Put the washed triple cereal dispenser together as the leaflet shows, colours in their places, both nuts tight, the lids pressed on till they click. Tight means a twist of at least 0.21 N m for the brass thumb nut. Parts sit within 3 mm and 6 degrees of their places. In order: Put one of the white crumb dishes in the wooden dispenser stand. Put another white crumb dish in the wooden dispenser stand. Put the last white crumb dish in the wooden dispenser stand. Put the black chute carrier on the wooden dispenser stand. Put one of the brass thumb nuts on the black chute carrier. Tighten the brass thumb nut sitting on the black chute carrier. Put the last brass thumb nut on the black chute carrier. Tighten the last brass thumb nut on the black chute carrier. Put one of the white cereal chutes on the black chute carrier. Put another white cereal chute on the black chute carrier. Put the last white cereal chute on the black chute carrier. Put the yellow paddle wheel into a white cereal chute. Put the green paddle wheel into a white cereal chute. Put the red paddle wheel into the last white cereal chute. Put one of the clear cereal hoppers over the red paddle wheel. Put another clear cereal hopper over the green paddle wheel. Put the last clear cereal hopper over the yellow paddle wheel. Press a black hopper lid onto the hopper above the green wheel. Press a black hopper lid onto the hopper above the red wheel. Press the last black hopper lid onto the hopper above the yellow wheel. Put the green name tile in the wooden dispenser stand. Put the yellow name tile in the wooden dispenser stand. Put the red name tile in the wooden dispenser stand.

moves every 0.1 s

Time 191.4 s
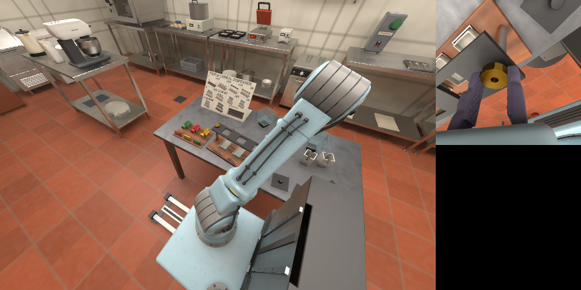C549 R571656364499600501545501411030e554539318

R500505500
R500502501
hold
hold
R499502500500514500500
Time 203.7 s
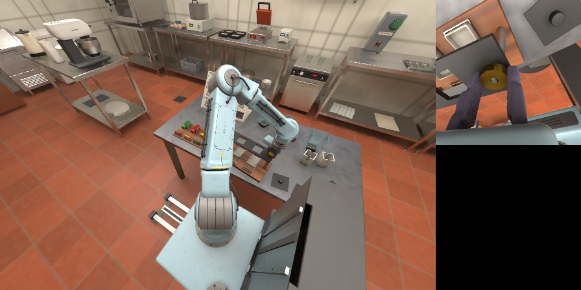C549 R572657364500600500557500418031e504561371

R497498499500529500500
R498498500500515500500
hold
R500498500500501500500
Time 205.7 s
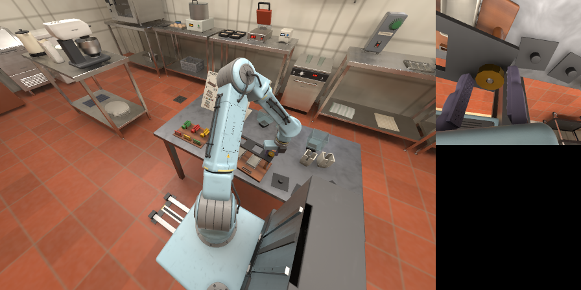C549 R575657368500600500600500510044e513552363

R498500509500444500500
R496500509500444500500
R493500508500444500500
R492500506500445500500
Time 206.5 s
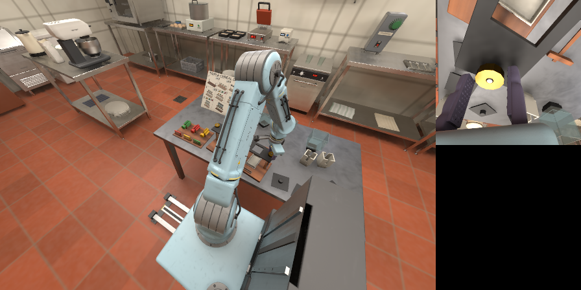C549 R569657373500600500479500598044e525541349

R490500496499444500500
R492500495499444500500
R493500493500444500500
R494500491500444500500
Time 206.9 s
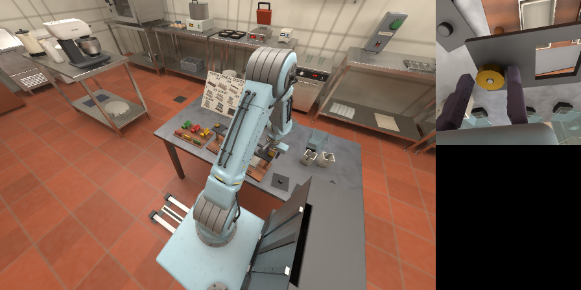C549 R565657370500600500413500549044e531538341

R496499491500444500500
R498500490500444500500
R501500490500445500500
R503500490499445500500
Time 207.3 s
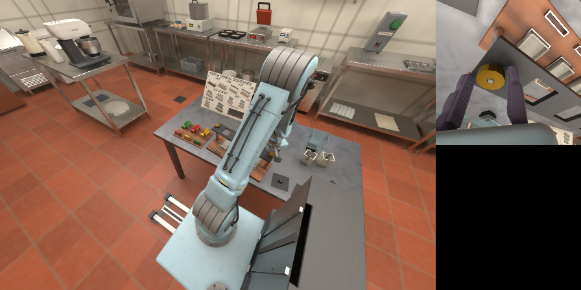C549 R565657366500600500406500466044e537536333

R504500491499444500500
R506500492500445500500
R508500493500444500500
R509501495500444500500
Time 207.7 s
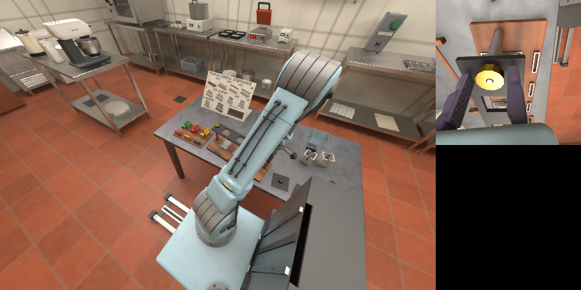C549 R568657363500600500462500408044e545536326

R510501498500444500500
R510500500500444500500
R510500502499443500500
R509500503499446501500
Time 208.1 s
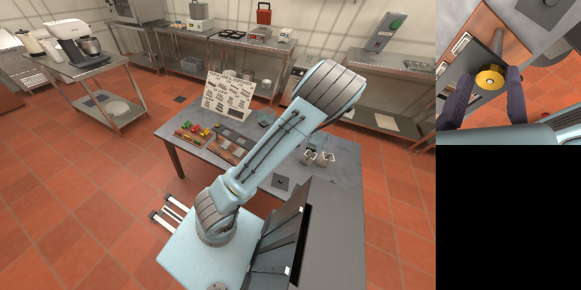C549 R572657363501600500544499410044e553539320

R507500503500458501500
R504500503500470500500
R500500504500484500500
R497501505500495500460
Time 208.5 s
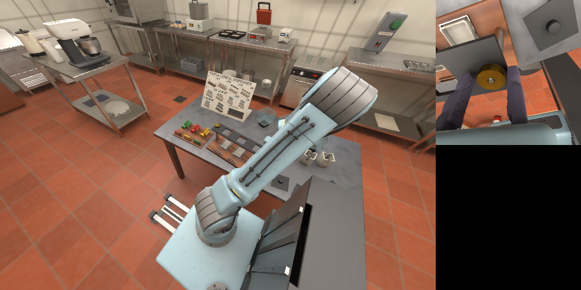C549 R573657365500600500575500433044e558541316

R498501502500500500460
R499500501500501500460
R500500500500501500463
hold
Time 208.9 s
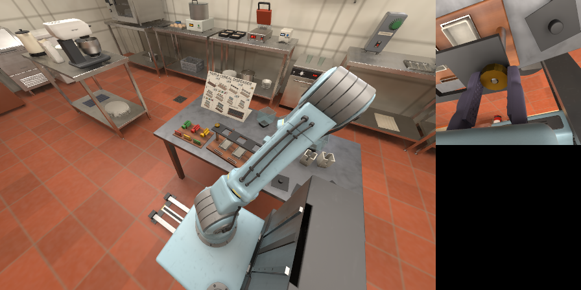C549 R572657365500600500574500433030e558541317

hold
R500500500500500500500
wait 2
R499500499500514500500
R497500498500530500500
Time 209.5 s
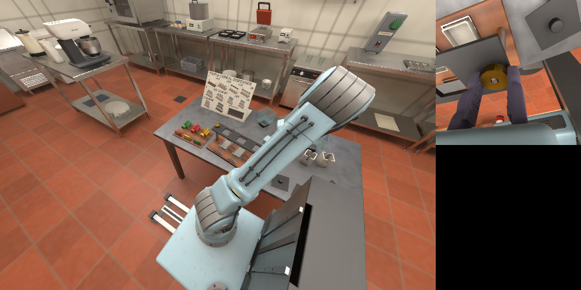C549 R572657365500600500569500427030e557541318

R495500498500544500500
R494500498500553500500
R493500499501556500500
R493500500501557500500
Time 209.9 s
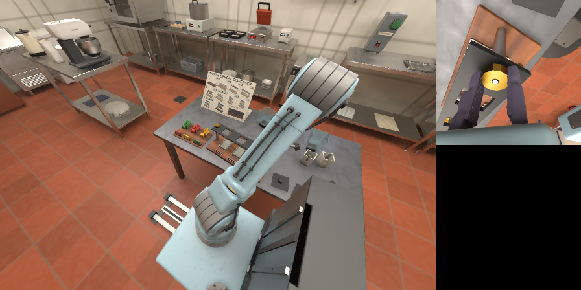C549 R570657364500600500501500400029e550538323

R493500502501558500500
R493500504501558500500e484497514
R494500505500558499500e484498514
R495500507500557499500e483499516
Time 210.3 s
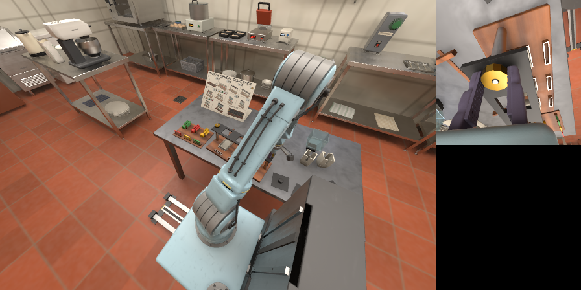C549 R567657365500600500424499435029e543537329

R497500508501557500500e482500517
R498500508501557499500e481501518
R500500509500558499500
R501500509500557499500
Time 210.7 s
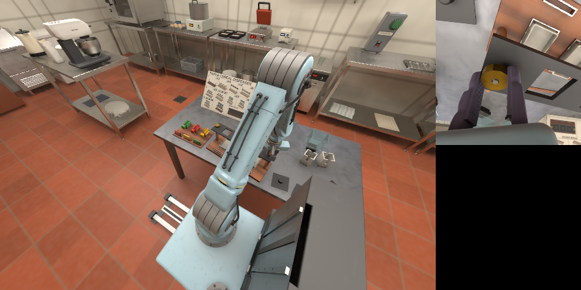C549 R566657368499600500401500517029e536537337

R503500508500557499500
R505500508500557499500
R506500507500557499500
R507500505500557499500
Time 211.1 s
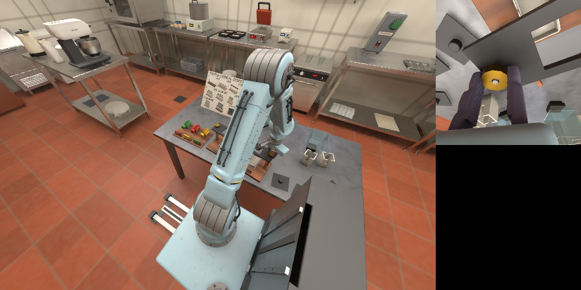C549 R568657371499600500449500586029e529539344

R508500504500556499500
R508500502500557500500
R508500501500557500500
R508500499500558500500
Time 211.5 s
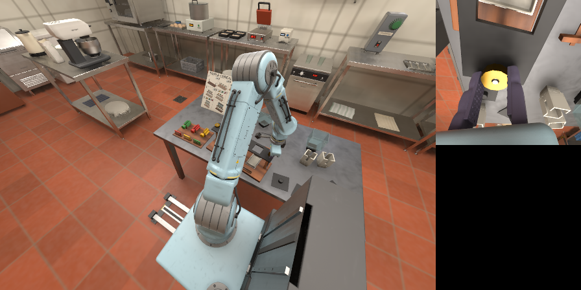C549 R571657371499600500532500595029e523543352

R507500498500557500500
R506500496500557500500
R505500495500558500500
R504500494500557500500e486514517
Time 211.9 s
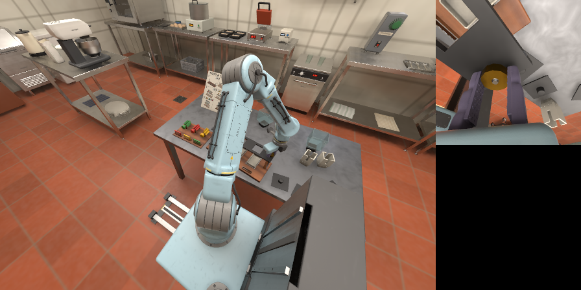C549 R573657369500600500593500536029e516549360

R502500494500557500500e485514517
R501500494500555500500e484516517
R500500495500544500500e486514514
R500499497500532500500e490511510
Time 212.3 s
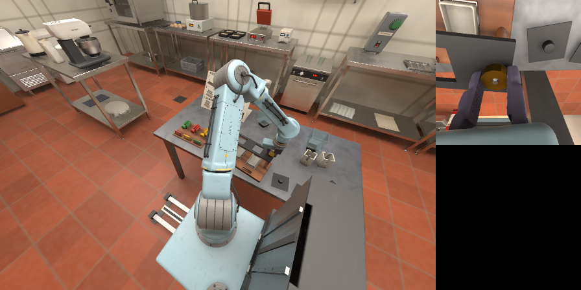C549 R573657366500600500592500461029e510555366

R500499499500517500500
hold
hold
R500500499500510500500
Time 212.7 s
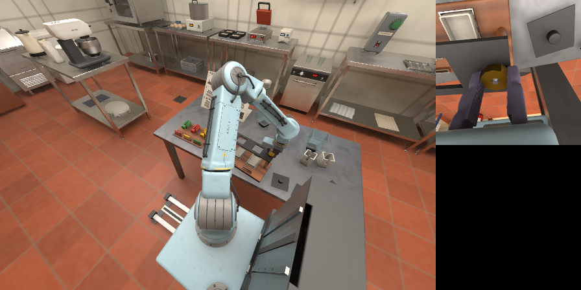C549 R573657366500600500585500448029e508557368

R499500498500520500500
R499500498500522500500
R499500499500519500500
R499500499500512500500
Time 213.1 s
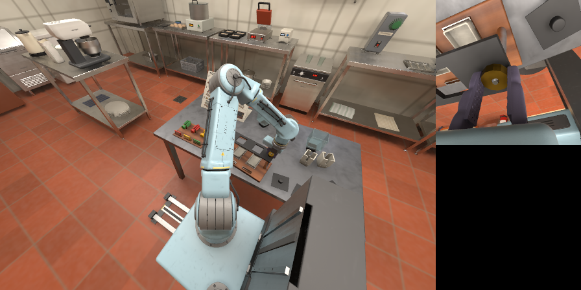C549 R572657365500600500568500427029e506560370

R500500500
hold
hold
R500500500500502500515
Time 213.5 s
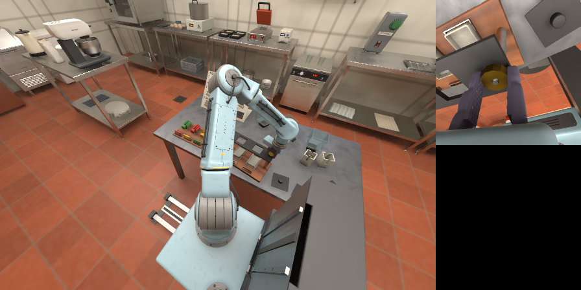C549 R572657365500600500566500425029e505560370

R500500500500502500512
hold
hold
R501498499
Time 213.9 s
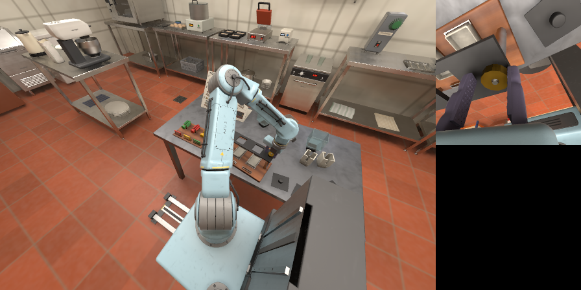C549 R572657365500600500565500424041e505560370

R502495498
R503488497
R502480498
R502480500500497500531
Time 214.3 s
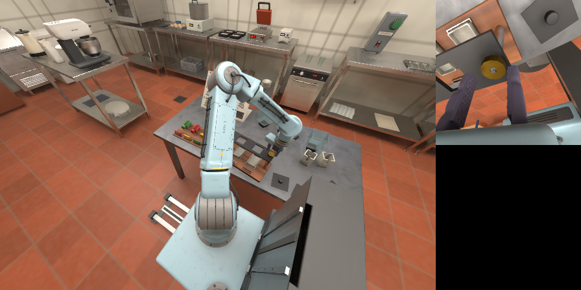C549 R573651364500600500565500424041e505557368

R504487502500492500500
R508494503500486500500
R512498504500480500500
R515499505500475500500
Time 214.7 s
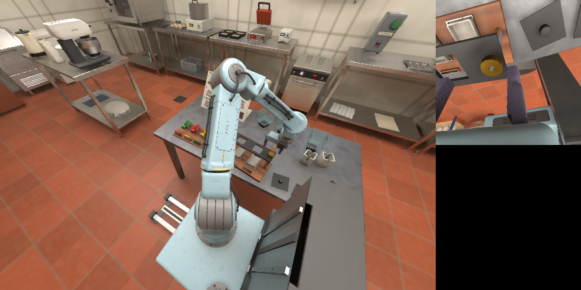C549 R577649366500600500581500442072e508554365

R517499505499472500500
R517499505500471500500
R517500506500471500500
R518499506500471500500
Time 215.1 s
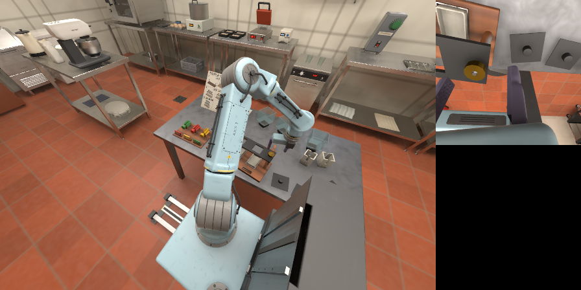C549 R585648368500600500598500482072e516552362

R517499506500471500500
R517500505500471500500
R517503505500471500500
R517505506500471500500
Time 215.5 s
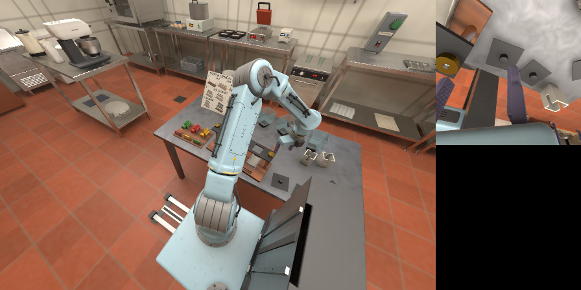C549 R592649371500600500596500526072e525551359

R517507506500472500500
R517508506500471500500
R518509505500471500500
R518509505500471500500
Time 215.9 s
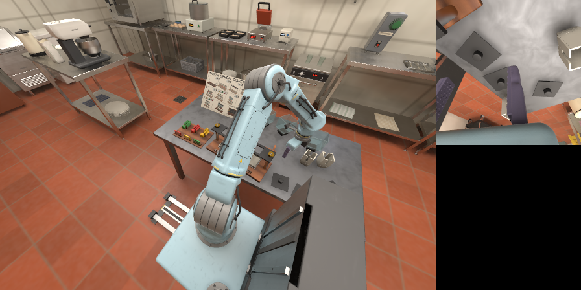C549 R600653373500600500576500565072e535553357

R517509506500471500500
R516509506500471500500
R517509506500471500500
R517509506500471500500
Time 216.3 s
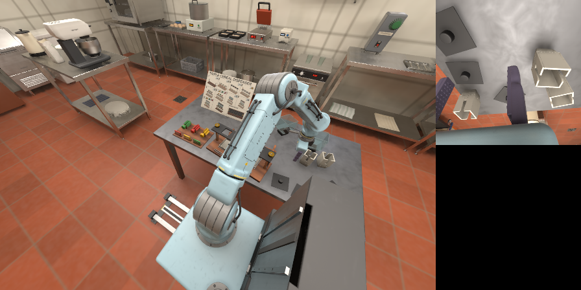C549 R607656376499600500541500591072e544557354

R517509506500472500500
R517509505500471499500
R517509505500471499500
R517509506500471500500
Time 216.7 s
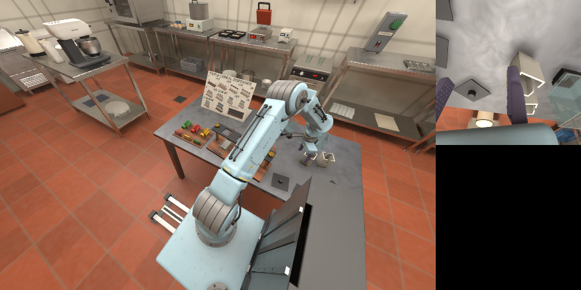C549 R615660378500600500498500600072e552562352

R518509506500471500500
R518509505500471500500
R517509505500471500500
R517509506500471500500
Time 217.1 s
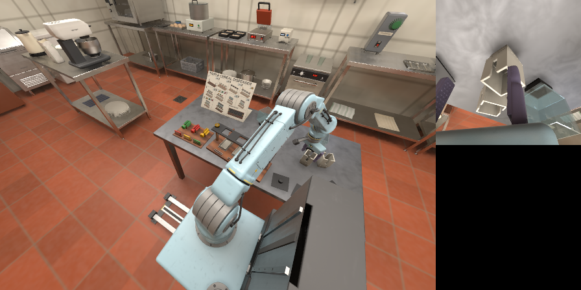C549 R622664381500600500455500589072e560568350

R516508506500472500500
R514507505500476500500
R510506503500482500500
R506504502501489500500
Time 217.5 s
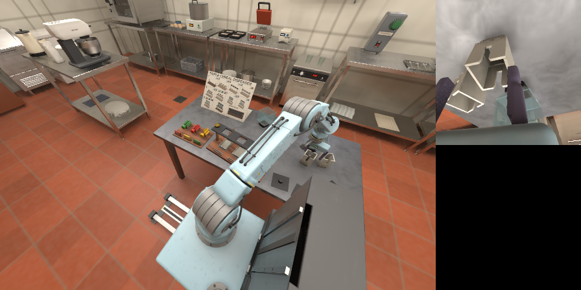C549 R627667383500600499429500570072e567574348

R503501501
R501500501500499500500
hold
R500500500
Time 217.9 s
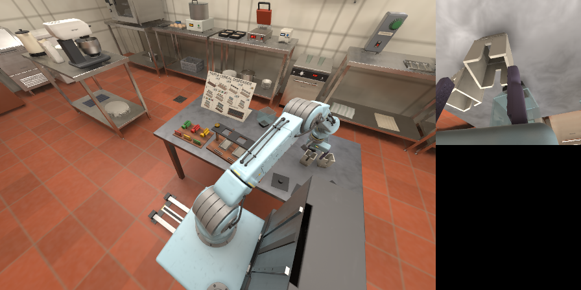C549 R628667383500600500427500569072e567575347

R501504502
R502510506
R503516507
R502517504
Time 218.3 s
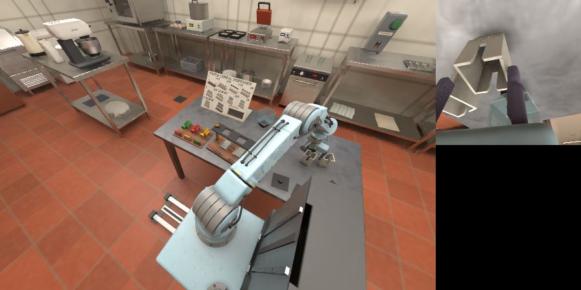C549 R629672385500600500427500569072e569579349

R501515500
R501512499
R501509499
hold
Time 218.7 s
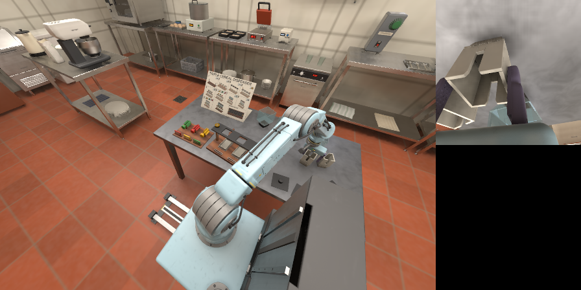C549 R629677385499600500427500569072e570583349

hold
R500499500501500500460
R500500500500500500460
R500500499500500499460
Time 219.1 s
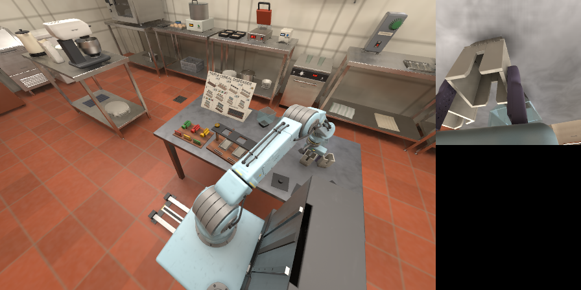C549 R629677385500600500427500569059e570582349

R500500500500500500460
R500500500500500500490
R501500500500500500490
R500500500500500500490
hold
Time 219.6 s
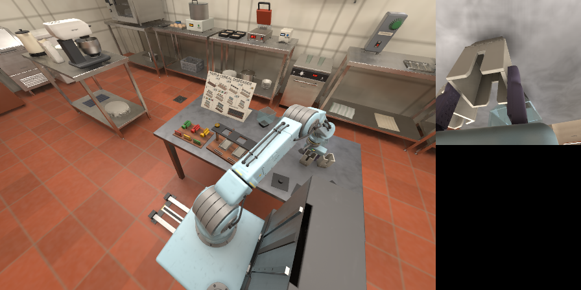C549 R629677385500600500427500569057e570582349

hold
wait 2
R496491500
R490482500
R479475500500499500500
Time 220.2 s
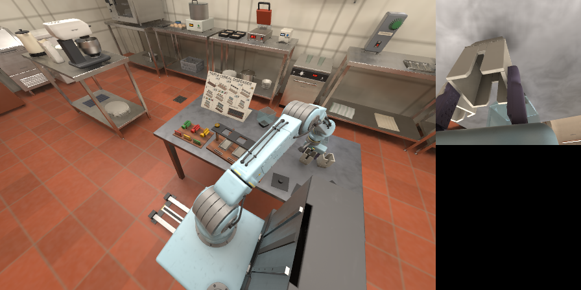C549 R626672385500600500427500569057e568578349

R468474500
R461472499500499500500
R458470499500499500500
R458470499
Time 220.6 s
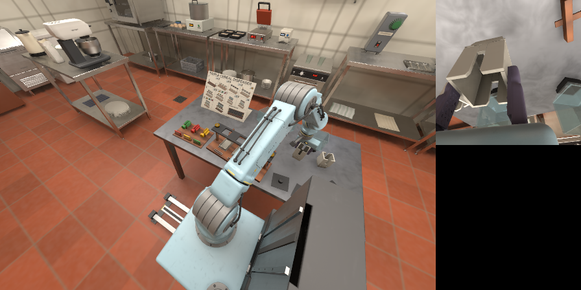C549 R609660384500600501426500568057e557562348

R458469500499498501500e470464491
R458469500
R458470500
R457470500500499500500
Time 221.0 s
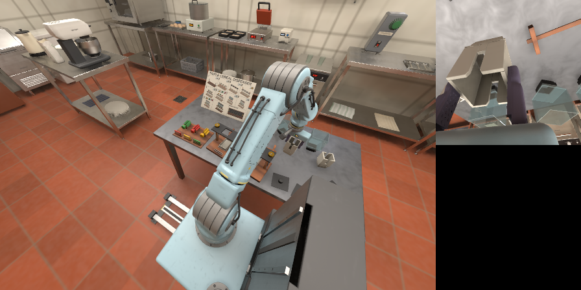C549 R591647384500600500425500566057e543547344

R457469499
R457471499500498501500
R455474500
R453481500
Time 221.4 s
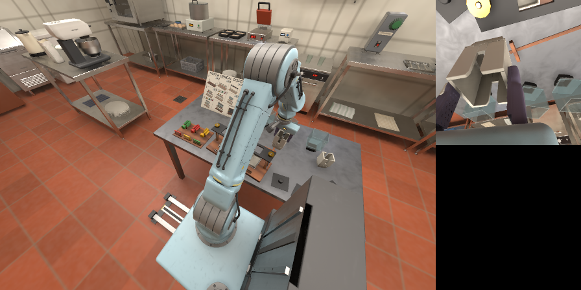C549 R572635384499600500424499565057e529535338

R451489499500499500500
R452500500500498500500
R456510500
R466514500
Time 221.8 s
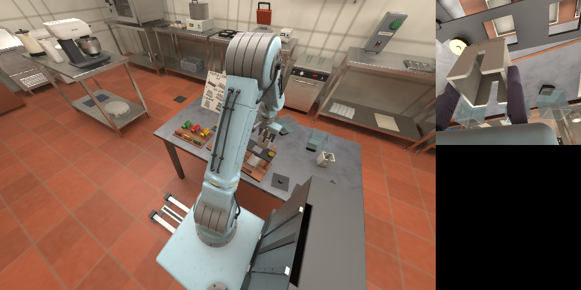C549 R552636383499600500423499563057e518529334

R477511500500499501500
R488506500
hold
hold
hold
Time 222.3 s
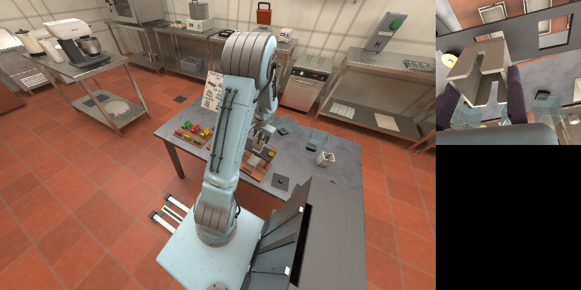C549 R547638383498600500422499563057e516529335

R501505499499500499500
R501509498
R500509499499499499500
R500508499
